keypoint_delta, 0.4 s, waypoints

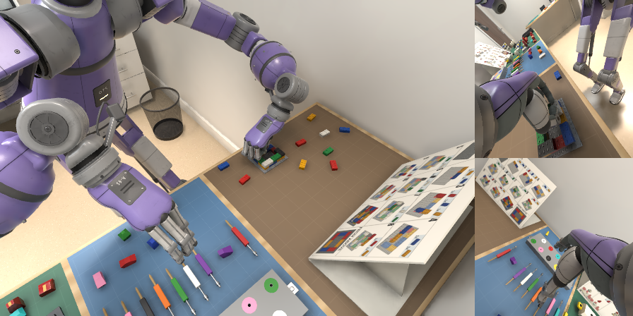R -141 430 232, 0 100 0, 85 0 -52, 96, tips 15 -12 123, 21 106 124, 4 106 125, -13 107 122. L 37 637 579, 0 100 -1, 78 1 62, 0, tips 17 -35 104, 19 -58 105, 7 -43 74, -10 -40 66. Base. Camera 655, -3 75 67, 100 4 0

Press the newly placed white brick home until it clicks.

R502500500500500500500501500 L500503500507500509489500496t501507508i498493509m500500500r500501500 B500500500
